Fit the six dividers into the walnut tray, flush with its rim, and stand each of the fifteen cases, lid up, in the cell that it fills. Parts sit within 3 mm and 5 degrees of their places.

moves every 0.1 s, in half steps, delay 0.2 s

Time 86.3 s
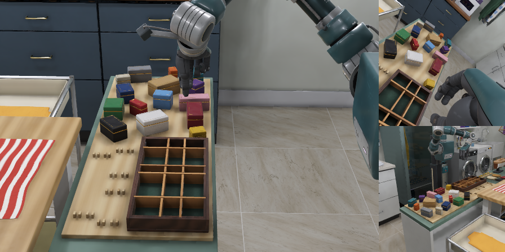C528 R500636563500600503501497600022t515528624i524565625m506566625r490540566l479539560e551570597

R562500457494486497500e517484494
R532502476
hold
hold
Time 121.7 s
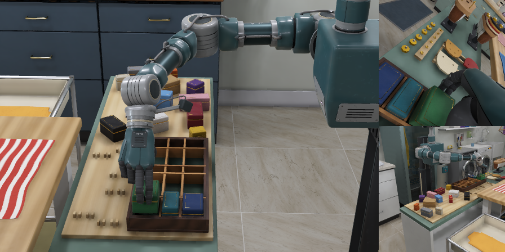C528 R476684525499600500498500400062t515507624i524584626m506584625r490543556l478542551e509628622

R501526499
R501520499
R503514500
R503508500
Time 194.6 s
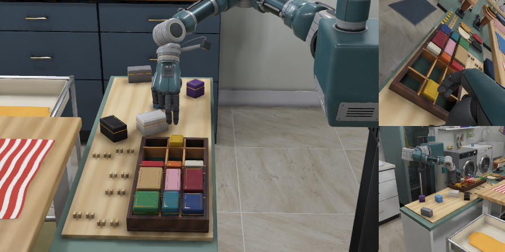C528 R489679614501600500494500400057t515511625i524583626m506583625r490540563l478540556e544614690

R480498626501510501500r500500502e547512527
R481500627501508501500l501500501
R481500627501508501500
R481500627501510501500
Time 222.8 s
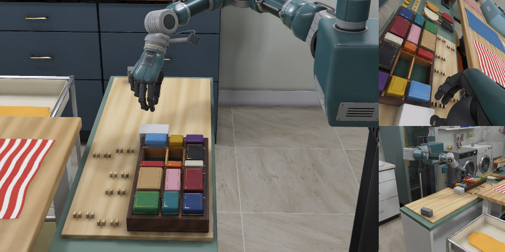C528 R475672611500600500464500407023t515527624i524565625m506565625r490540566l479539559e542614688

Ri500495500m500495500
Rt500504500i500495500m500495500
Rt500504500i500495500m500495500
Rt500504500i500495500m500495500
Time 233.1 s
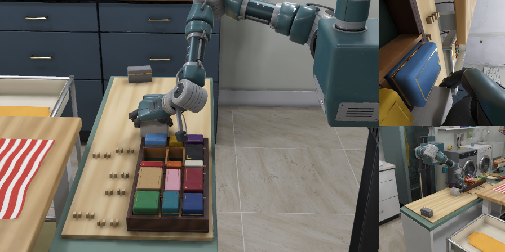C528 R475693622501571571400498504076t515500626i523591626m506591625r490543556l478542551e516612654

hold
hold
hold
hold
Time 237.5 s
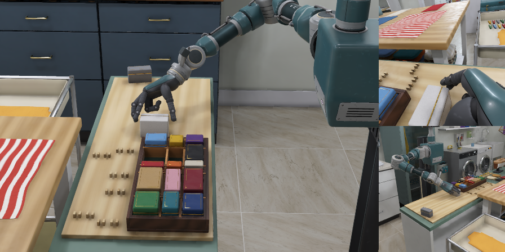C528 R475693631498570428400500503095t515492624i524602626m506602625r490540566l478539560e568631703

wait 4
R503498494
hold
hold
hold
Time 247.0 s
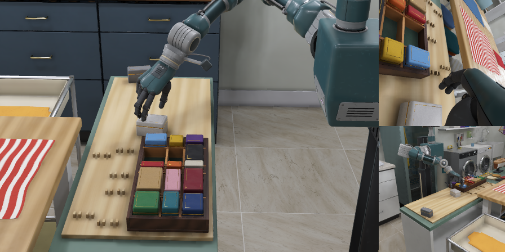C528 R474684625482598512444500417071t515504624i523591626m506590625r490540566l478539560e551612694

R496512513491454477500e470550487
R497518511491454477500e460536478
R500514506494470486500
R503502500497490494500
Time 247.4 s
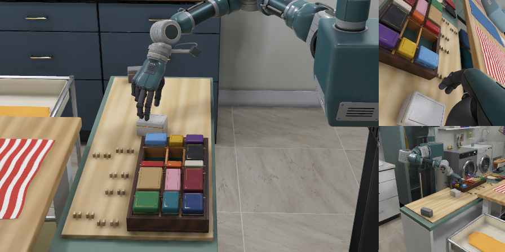C528 R473685629493600503468501405072t515504624i523591626m506590625r490540566l478539560e548619693

hold
hold
R503514497t500503500i500499500m500497500
R504530493t500505500i500497500m500495500
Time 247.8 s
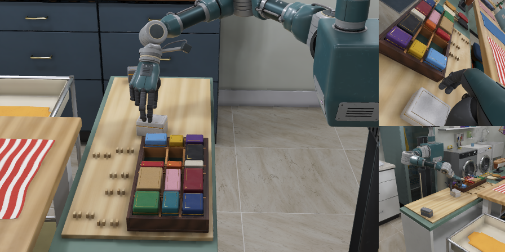C528 R473687629500600499481499402072t515504624i523591626m506590625r490540566l478539560e545622691

R506532494500502500500m500495500
R506522494t500504500i500497500m500495500
R506510497t500504500i500497500m500495500
R503504497t500504500i500497500m500495500
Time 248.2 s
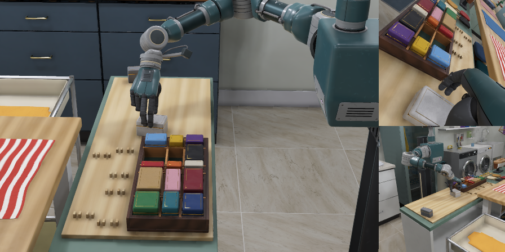C528 R474692629500600499480499402065t515508624i523588626m506586625r490540566l478539560e544624691

Rt500499500i500497500m500495500
Ri500497500m500495500
Ri500497500m500501500
Ri500496500m500502500
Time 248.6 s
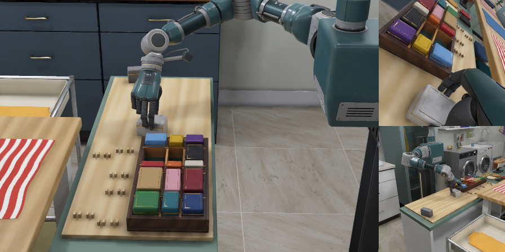C528 R474693628500600499480499402058t515510624i523585626m506581625r490540566l478539560e544624691

Ri500496500
Ri500496500
Ri500495500
Rt500501500i500499500
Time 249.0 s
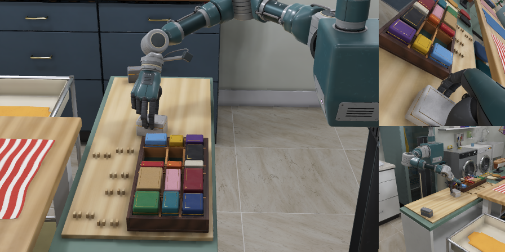C528 R474693628500600499480499402057t515508624i523580626m506581625r490540566l478539560e544624691

Rt500506500i500498500m500497500r500500499l500500499
Rt501512499i500496499m500495499r500500497l501500497
Rt501516499i500493499m500493499
Rt501514499r500500497l501501497
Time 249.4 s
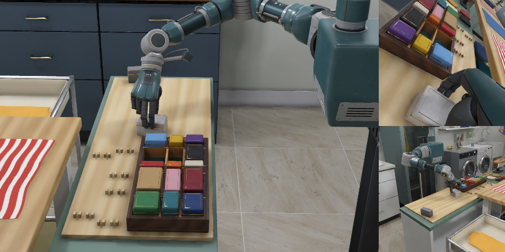C528 R474693629500600499480499402055t515509624i523579626m506580625r490540565l478539559e544624691

R503496497t501515499i499490499m500492499r500500497
R503476497r500500497l500500498
R503452497r500500497l500500498
R501416490501508501500r500500497l500500498e511464506
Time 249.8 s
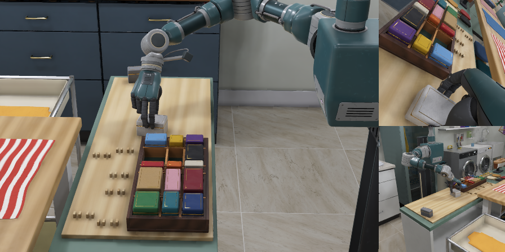C528 R474693628500600499480499402052t515511624i524578626m507578625r490540561l479540555e544624691

R501394476500520500500e514452506
R505414452500538500500t501516498r500501498l500501498e507448499
R508456432501552499500e500448492
R508482424500558500500e491448483
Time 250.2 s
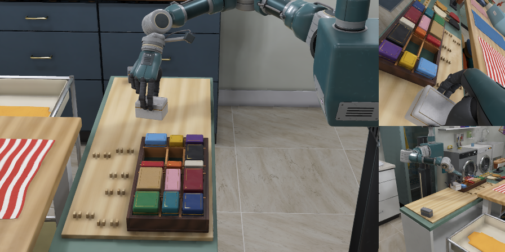C528 R474675625499600499470499405052t515510625i524578626m507578625r490540558l479540553e547618692

R508490429500558500500r499501499l500501499e486444475
R509496433499554499500e479448468
R511498435499552499500e470466465
R511500432500554500500r500502499e460492463
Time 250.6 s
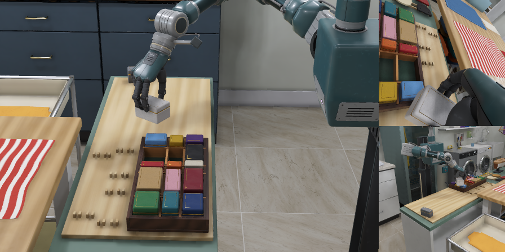C528 R475672611500600500434500425052t515511624i524578626m507578625r490541557l478542551e545606689

R508500429500556500500e450514459
R507500425500562500500e436530445
R506498414500572500500e423518418
R506506411499572501500e422502394
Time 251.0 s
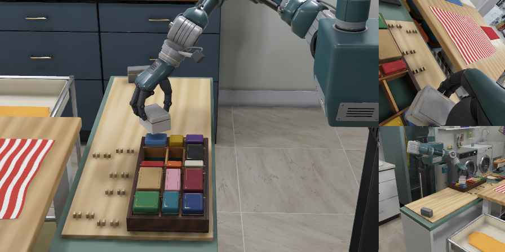C528 R476672596500600500410500457052t515511624i524578626m507578625r490543556l478542551e537602680

R507528431500556503500
R505540460501534501500
R503528486500516500500
hold
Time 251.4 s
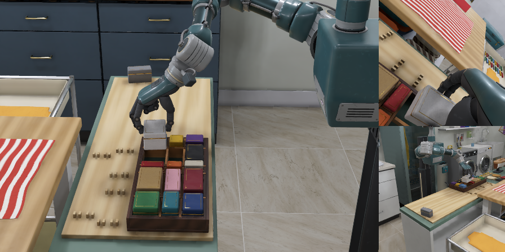C528 R477676580499600500400499500052t515511624i524578626m507578625r490543556l478542551e521605661

hold
R503498497
R501502496
R497512497503500500500
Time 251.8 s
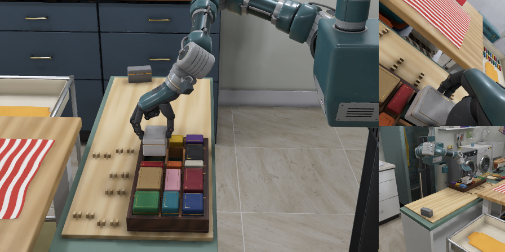C528 R477678580499600500400499504052t515511624i524578626m507578625r490543556l478542551e519607658

R497520497504500501500
R499522499
R501518499
R501516499
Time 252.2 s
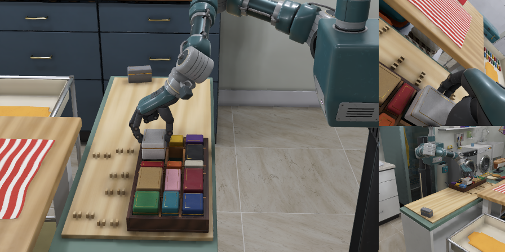C528 R477681580499600501400499504052t515511624i524578626m507578625r490543556l478542551e518608656

R503518497
R503524497
R503528497e496512496
R503526500
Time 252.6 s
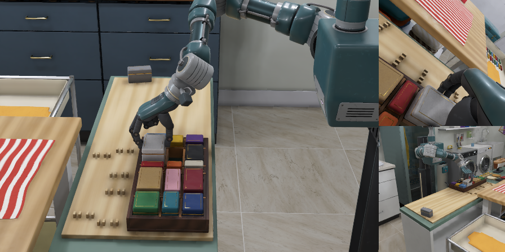C528 R476685580499600501400499504052t515511624i524578626m507578625r490543556l478542551e517611656

R501518499
R501512499
R503506497
hold
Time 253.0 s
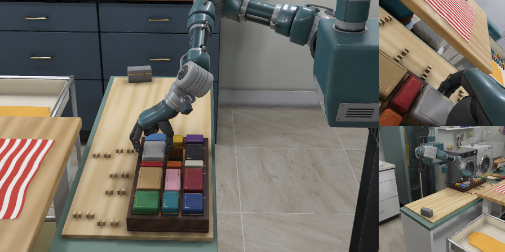C528 R476690580499600501400498504052t515511624i524578626m507578625r490543556l478542551e516613655

hold
R501500499t501514499i499492499m499494498
R501502499t501506500i500496500m500497500
Rt500499500i500501500m501500500
R501498499m500501500
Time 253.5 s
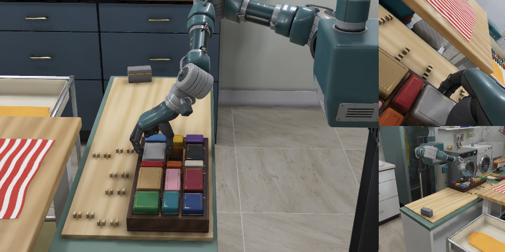C528 R476691580499600501400499504052t515510624i523578626m506578625r490543556l478542551e516614655

R501492499t500499500i500502500m500502500
R501480501t500498500i500502500m500503500
R500452508500502500500t500497500i500504500m500504500
R497430525500508500500t500495500i500508500m500508500r500498504l501498502e520458525
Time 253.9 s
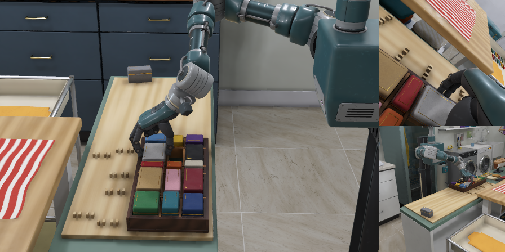C528 R476690580499600501400498504056t515508624i524580626m507580625r490543556l478542551e516614655

R492440565500518500500t500498500r500499504l500499503e533464549
R488468603500528500500r500498507l500498506e543484570
R485490623500534500500t500502500l500500504e549498579
R484496627500536500500r500500503l500500502e549506570
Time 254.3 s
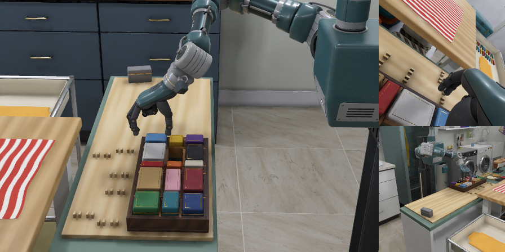C528 R475679590499600501401498513068t515504624i524587626m507587625r490541560l478540554e521607661

R484498625500536500500t500501500r500500502l501500502e551510568
R484500625500536500500r500500502l500500502e551512562
R484500625501534499500e551512556
R484500627501534499500r500500501l500500501e550512549
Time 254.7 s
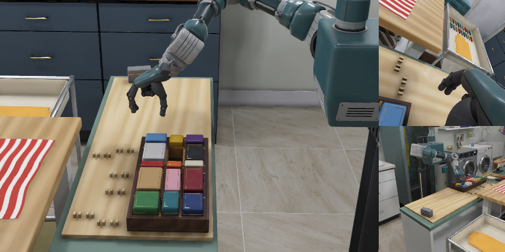C528 R472678617499600500408499539067t515506624i524588626m507588625r490541564l478540558e532608677

R484498627500536500500e550510544
R484498625501536501500
R484498625501534501500l501499501
R484500625500534500500
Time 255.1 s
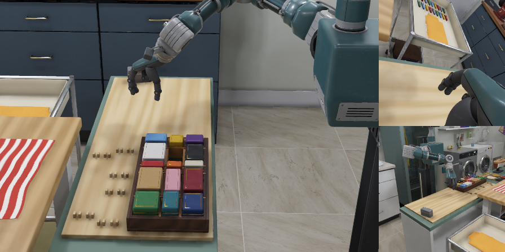C528 R468678645500600500421500561067t515506624i524588626m507588625r490540566l478540559e543610688

R482498626500536500500e524510518
R482498626501536501500e518504513
R484496625501536501500e510504507
R485498626501534501500e504508504
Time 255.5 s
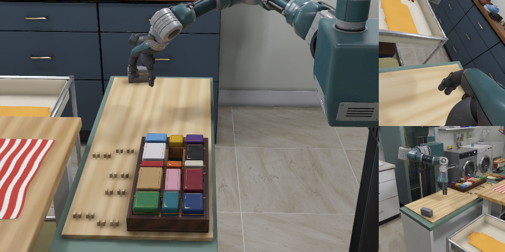C528 R464678672500600500439501580067t515506624i524588626m507588625r490540566l479539560e550613694

R484498627501534501500e497508500
R484498627503534500500e484510493
R484496622503534500500e476512487
R485498612501532501500e467510482
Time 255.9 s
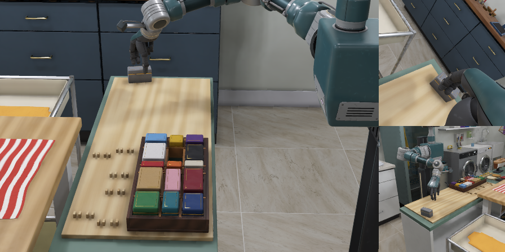C528 R461678700500600499462501592067t515506624i524588626m507588625r490540566l479539560e552614695

R489504585501524501500
R493510552501516501500
R499508521
hold
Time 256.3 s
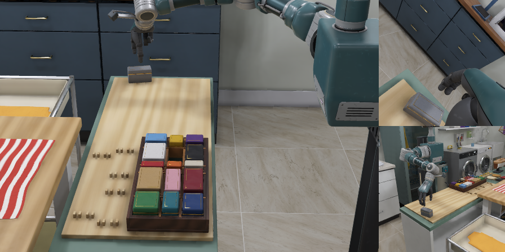C528 R458680722500600499481501598067t515506624i524588626m507588625r490540566l479539560e547616692

hold
hold
R501510499t500503500i500499500m499497500
R503522497t500505500i500497500m499495500
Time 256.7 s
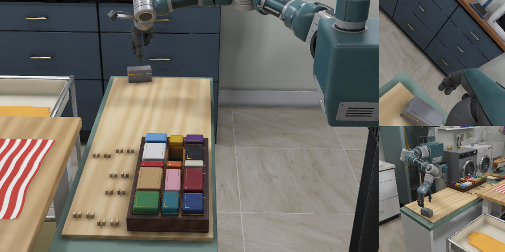C528 R458680723500600499483501599067t515506624i524588626m507588625r490540566l479539560e545617691

R503528497500502500500t500505500m500495500
R504526499t500505500i500497500m500495500
R503522497t500504500i500497500m500495500
R504520496t500504500i500496500m500495500
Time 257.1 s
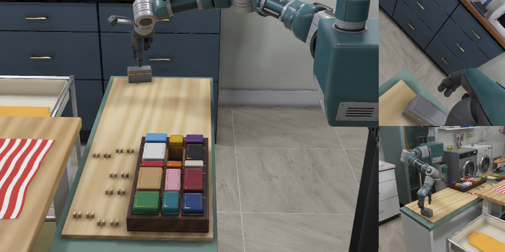C528 R458685724500600499484501599059t515510624i524585626m506583625r490540566l479539560e545618691

R503516497t500504500i500496500m500495500
R504514499t500504500i500496500m500495500
R503514497t500504500i500495500m500495500
R503512497t500504500i500495500m500495500
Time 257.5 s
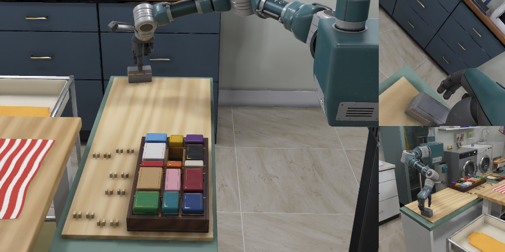C528 R458690724500600499484501599047t515516624i524580626m506576625r490540566l479539560e544621691

Rt500504500i500494500m500495500
Rt500504500i500494500m500495500
Rt500504500i500493500m500495500
Rt500499500i500493500m500499500
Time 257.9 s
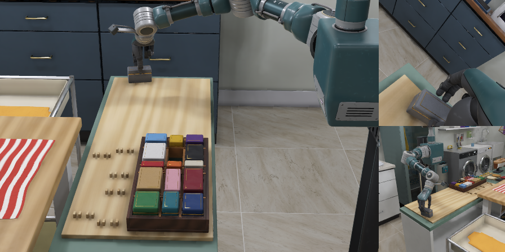C528 R458692724500600499484501599037t515520624i524574626m506570626r490540566l479539560e544622691

Ri500493500
Rt500506499i500498499m500497499l500500499
Rt501514498i499497498m500494498r500500498l500500498
Rt501518496i499495498m500492497r500500497l501500497
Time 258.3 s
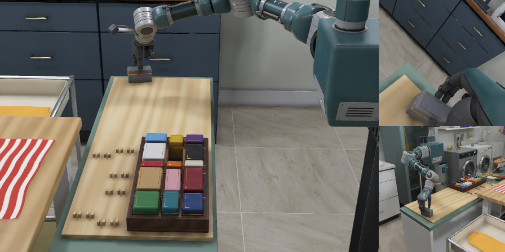C528 R458692724500600499484501599035t515518625i524568626m506569626r490540566l479539560e544622691

R503494497i499493498r500500497
R503474497i499492498r500500497l501501497
R501448496t501515497r500500497
R504412487500498500500r500500497l500500498e506464503
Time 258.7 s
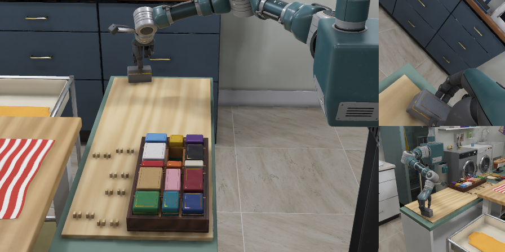C528 R459691724500600499484501599032t516521624i524569625m506568625r490540563l479539557e544622691

R510394470500494500500r500500497l500500498
R518416431500482500500
R528458392500472500500r500501497l500501498
R532486374500466500500e537492520
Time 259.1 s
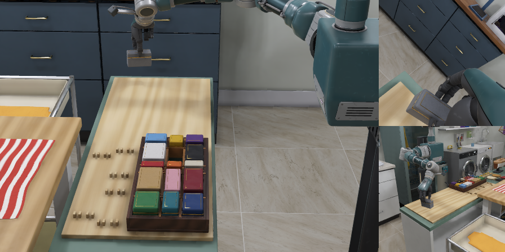C528 R459673719500600499481501598032t516521624i524569625m506568625r490540559l479540554e547615692

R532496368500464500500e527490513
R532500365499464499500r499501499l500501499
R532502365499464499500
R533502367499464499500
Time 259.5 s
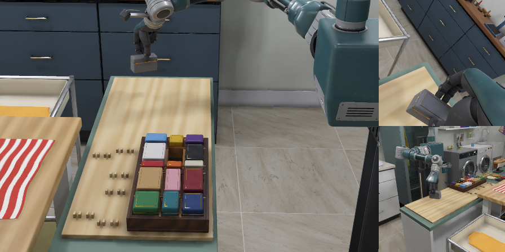C528 R465670693499600500457499590032t516521624i524569625m506568625r490541557l479541552e555612696

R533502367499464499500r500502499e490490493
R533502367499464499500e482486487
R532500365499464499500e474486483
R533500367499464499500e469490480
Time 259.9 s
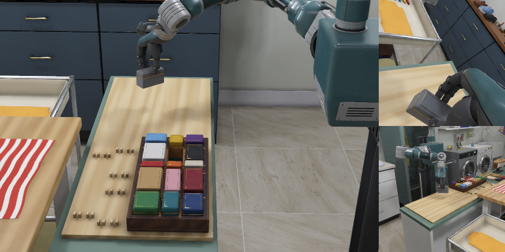C528 R471670666499600500435499576032t516521624i524569625m506568625r490543556l478541551e555611696

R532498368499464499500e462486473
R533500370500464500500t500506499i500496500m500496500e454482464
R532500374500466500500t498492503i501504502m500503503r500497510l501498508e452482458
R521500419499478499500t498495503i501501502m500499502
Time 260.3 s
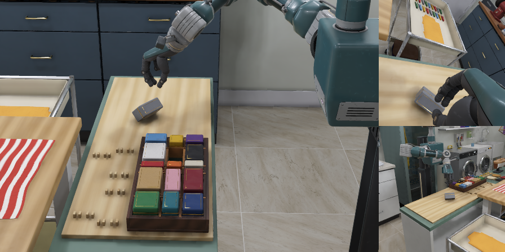C528 R477670638500600500417499556010t517536621i523561623m506561623r490543556l478541551e548607691

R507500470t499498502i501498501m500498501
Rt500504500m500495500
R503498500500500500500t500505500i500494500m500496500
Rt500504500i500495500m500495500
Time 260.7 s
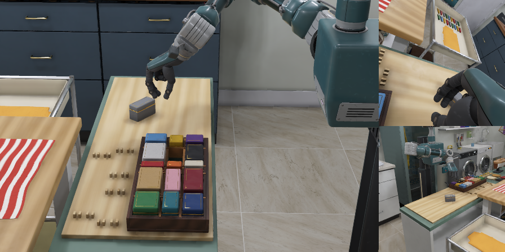C528 R481670624500600500411500545013t515532624i524561625m506559625r490540565l479539559e541605685

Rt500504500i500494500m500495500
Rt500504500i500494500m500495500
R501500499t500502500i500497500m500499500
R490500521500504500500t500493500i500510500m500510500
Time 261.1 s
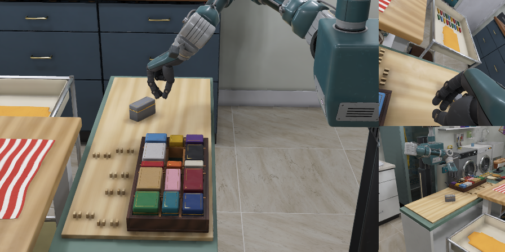C528 R481670624500600500411500545001t515537624i524554626m506553625r490540566l479539559e541605685

R472500557500510500500t500487500i500516500m500516500
R457500589501516501500t500483500i500516500m500519500
R447500608500520503500t500482500i500518499m500518500e534514528
R446516609500522503500t500487500i500514500m500513500e526516522
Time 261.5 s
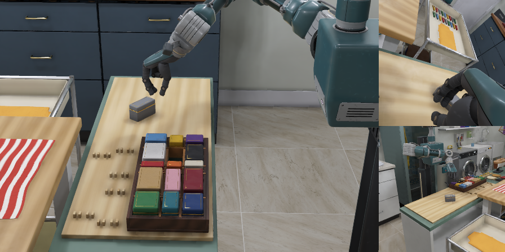C528 R477670632500600500413500549020t515529624i524564626m506564625r490540566l479539559e543606687

R450538599501520501500e513524515
R465560572500514500500e501528507
R483568537
R497552509501502501500
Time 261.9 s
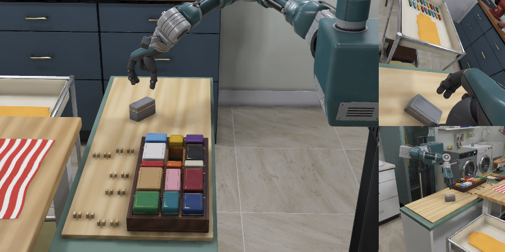C528 R466676654500600500421500561050t515514624i524580626m506580625r490540566l479539559e548610692

hold
R501502496
hold
Rt500502500i500499500
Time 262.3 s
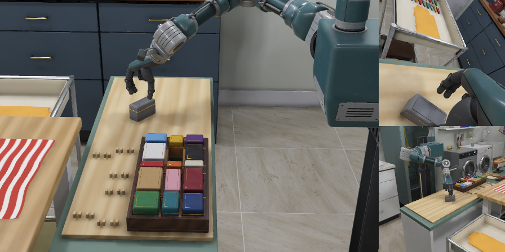C528 R464685657500600500422499563051t515514624i524580626m506580625r490540566l479539559e547614692

R503510497500502500500t500506500i500494500m500495500
R503526494500504500500
R503532494t500505500i500494500m500495500
R503528494500502500500t500504500i500493500m500495500
R503518494499502501500t500504500i500493500m500495500
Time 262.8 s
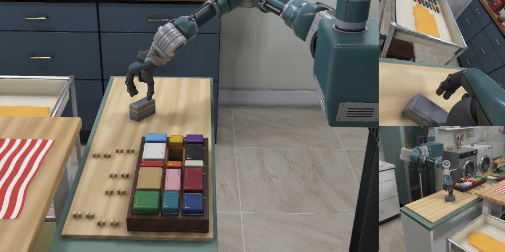C528 R464687657500600500423499564043t515518624i524575626m506576625r490540566l479539559e546615691

Rt500499500i500493500m500495500
Ri499498499m500495500
Rm500495500
Rm500495500
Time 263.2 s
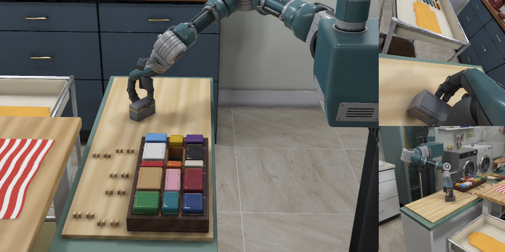C528 R464692656499600500424499565035t515520625i524569626m506570625r490540566l479539559e545617691

Rt500506499i500496499m500499499
Rt501512498i500494499m500498498r500500498l500500498
Rt501517497i499492499m500495498r500500497
Rm500494498r500500497l501500497
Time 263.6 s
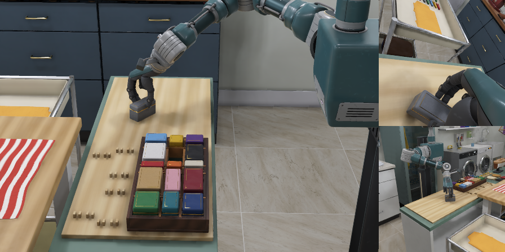C528 R464692656499600500424499565034t515518624i523568625m506567626r490540566l479539559e545617691

R501486499i499491498m500493498r500500497
R501466499r500500497l501501498
R501434496r500500497l500500498e510470501
R504404490
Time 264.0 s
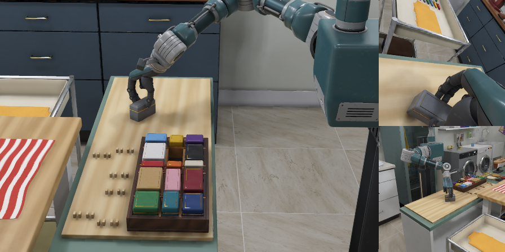C528 R464691656499600500424500565032t515521624i524568626m507568625r490540562l479539556e545617691

R514406463501492499500t502515497r500501497l500500498
R526434425501482499500
R535466397499474499500r500501498l500501498
R539486384499470499500e473482476
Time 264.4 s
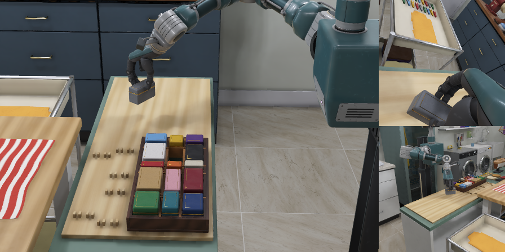C528 R465674653499600500422500563032t515520624i524567626m507568625r490540559l479540554e547610691

R542498384500470497500r500501498l500501498e467480471
R542500384499472499500e463486466
R542500384499472499500e459488459
R542498384499470499500e457486452
